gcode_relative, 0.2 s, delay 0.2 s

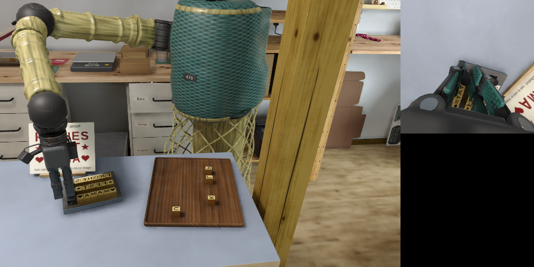R 829 -25 911, 0 0 -100, -62 -79 0, 19. Base. Camera 1269 607 1460, -79 -40 -47, -48 88 4

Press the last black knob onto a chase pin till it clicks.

G91 G1 X0.2 Y0.3 Z-8.7 A0.0 B0.0 C0.0 S0.2
